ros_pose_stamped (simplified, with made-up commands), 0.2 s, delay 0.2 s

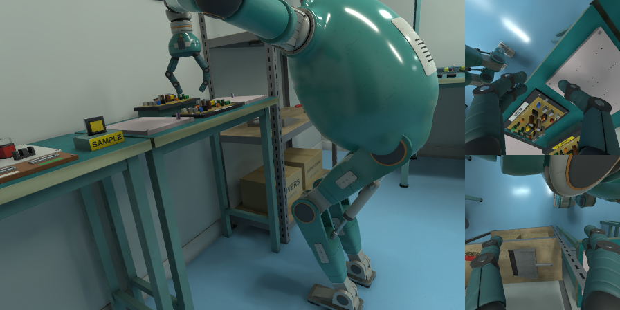R 221 -284 1037, -18 -1 -98, 0 100 -1, 126, tips 0 -75 146, 12 74 147, -12 74 147. L 306 411 907, 1 0 -100, 78 63 1, 50, tips 0 34 145, 12 -33 146, -12 -33 146. Base. Camera -328 1003 949, 62 -73 -29, -78 -62 -12
right_pose: {position: {x: 0.2212, y: -0.2842, z: 1.0366}, orientation: {x: 0.001, y: -0.996, z: 0.004, w: 0.090}}
right_gripper: {position: 0.1261}
right_thumb: {thumb_x: 0.0000, thumb_y: -0.0749, thumb_z: 0.1456}
right_index: {index_x: 0.0115, index_y: 0.0736, index_z: 0.1467}
right_middle: {middle_x: -0.0115, middle_y: 0.0736, middle_z: 0.1467}
left_pose: {position: {x: 0.3060, y: 0.4110, z: 0.9067}, orientation: {x: 0.430, y: 0.903, z: 0.003, w: 0.003}}
left_gripper: {position: 0.0498}
left_thumb: {thumb_x: 0.0000, thumb_y: 0.0341, thumb_z: 0.1454}
left_index: {index_x: 0.0115, index_y: -0.0330, index_z: 0.1464}
left_middle: {middle_x: -0.0115, middle_y: -0.0325, middle_z: 0.1462}
base: {forward: 0.0000, left: 0.0000, turn_left: 0.000}

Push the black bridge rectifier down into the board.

finished: true
